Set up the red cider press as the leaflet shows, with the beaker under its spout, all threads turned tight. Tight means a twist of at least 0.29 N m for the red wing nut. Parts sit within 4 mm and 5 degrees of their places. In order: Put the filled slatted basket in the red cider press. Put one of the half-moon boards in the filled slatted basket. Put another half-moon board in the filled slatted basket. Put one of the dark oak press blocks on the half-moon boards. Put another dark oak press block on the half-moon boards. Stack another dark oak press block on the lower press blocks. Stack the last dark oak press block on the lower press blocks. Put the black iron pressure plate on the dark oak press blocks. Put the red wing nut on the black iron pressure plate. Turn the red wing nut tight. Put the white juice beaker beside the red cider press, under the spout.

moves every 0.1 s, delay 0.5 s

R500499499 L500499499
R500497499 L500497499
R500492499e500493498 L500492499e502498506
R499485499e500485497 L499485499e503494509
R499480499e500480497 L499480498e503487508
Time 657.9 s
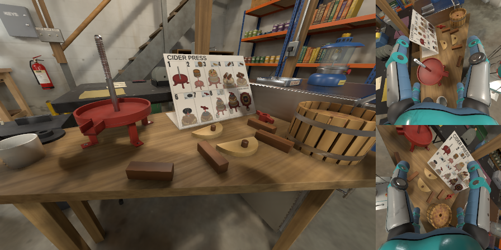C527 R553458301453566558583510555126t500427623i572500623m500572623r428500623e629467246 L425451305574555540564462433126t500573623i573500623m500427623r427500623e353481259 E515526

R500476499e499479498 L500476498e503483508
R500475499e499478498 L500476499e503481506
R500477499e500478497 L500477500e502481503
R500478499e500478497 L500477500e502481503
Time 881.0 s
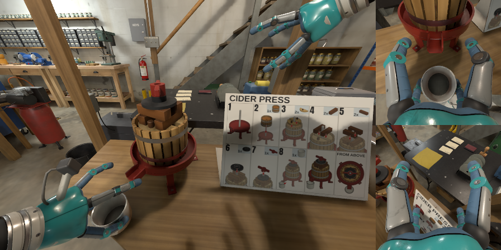C530 R556500351451558565581558510126t500428623i573500623m500573623r427500623e639479272 L456571294540555574581441500111t500569623i569500623m500444625r443500625e395543194 E483530

hold
L500499500
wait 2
L502500505498500501500
L504502511496500502500
L505503515496500501500
L506502516497500501500e504500522
L507501518498500501500e506500522
L508499520e508501522
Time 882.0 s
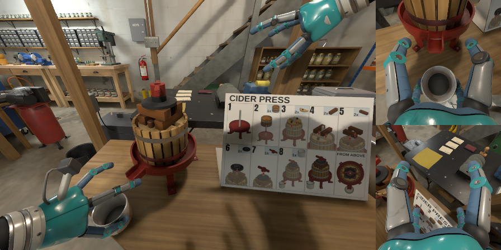C530 R556500351451558565581558510126t500428623i573500623m500573623r427500623e639479272 L457572295540556573581441501111t500569623i569500623m500444625r443500625e396544196 E483530

L508499520e508501520
L507500518e508501518
L504502511e505500511
L502504504
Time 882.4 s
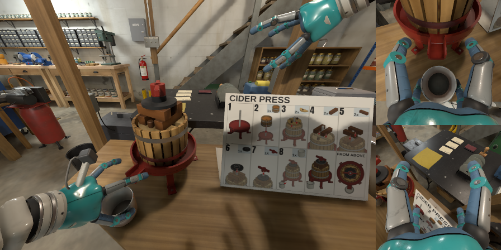C530 R556500351451558565581558510126t500428623i573500623m500573623r427500623e639479272 L459574301539559570582443504111t500569623i569500623m500444625r443500625e398544205 E483530

hold
hold
hold
Lm500495500r496500500
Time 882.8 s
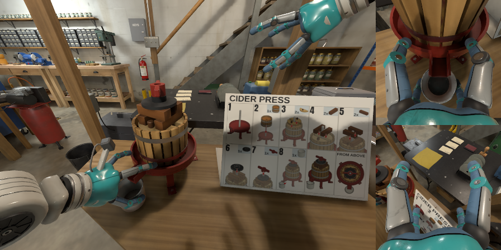C530 R556500351451558565581558510126t500428623i573500623m500573623r427500623e639479272 L462574310539560570582442504111t500569623i569500623m500444625r443500625e401544212 E483530

hold
Lm500495500
Lm500495500r496500500
Lm500493499r494500499
Lm500493499r493500499
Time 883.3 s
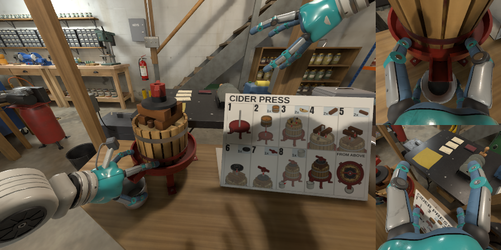C530 R556500351451558565581558510126t500428623i573500623m500573623r427500623e639479272 L463575310539560570582443504113t500569623i569500623m500443625r441500625e402545212 E483530

hold
Lm500498499
Lm500499499r499500499
hold
hold
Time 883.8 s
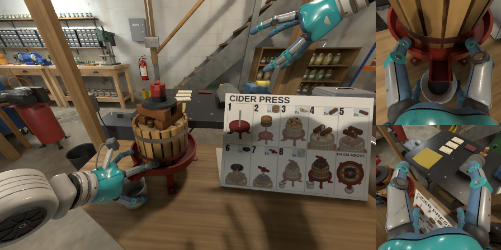C530 R556500351451558565581558510126t500428623i573500623m500573623r427500623e639479272 L463575310539560570582443504120t500569623i569500623m500436625r436500624e402545212 E483530

L497494493
L493488485
L489482478
L487477473
L486471470e480492478
L487466470e479490479
